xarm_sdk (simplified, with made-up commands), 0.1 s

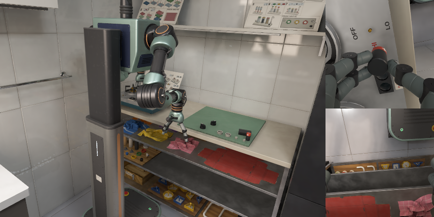R 152 -274 868, 0 0 -100, 0 100 0, 126, tips 0 -75 146, 12 74 147, -12 74 147. L 486 292 936, 1 0 -100, -97 24 0, 17, tips 0 17 145, 12 -17 146, -12 -17 146. Base. Camera -826 -891 1446, 76 55 -34, 60 -80 5
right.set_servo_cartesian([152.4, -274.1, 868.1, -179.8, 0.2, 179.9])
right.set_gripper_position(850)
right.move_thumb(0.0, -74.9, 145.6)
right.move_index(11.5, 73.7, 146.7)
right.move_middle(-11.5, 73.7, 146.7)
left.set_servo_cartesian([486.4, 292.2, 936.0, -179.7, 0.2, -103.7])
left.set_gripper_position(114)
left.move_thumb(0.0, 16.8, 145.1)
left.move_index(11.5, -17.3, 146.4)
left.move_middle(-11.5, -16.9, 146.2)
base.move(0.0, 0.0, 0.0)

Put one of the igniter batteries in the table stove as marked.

right.set_servo_cartesian([152.6, -274.6, 867.8, -180.0, 0.2, 179.9])
right.move_index(11.5, 73.6, 146.8)
right.move_middle(-11.5, 73.6, 146.8)
left.set_servo_cartesian([486.5, 291.0, 936.5, -179.8, 0.4, -103.7])
left.set_gripper_position(16)
left.move_thumb(0.0, 7.4, 141.6)
left.move_index(11.5, -7.6, 142.6)
left.move_middle(-11.5, -10.4, 143.9)
base.move(-3.5, 21.9, 1.9)
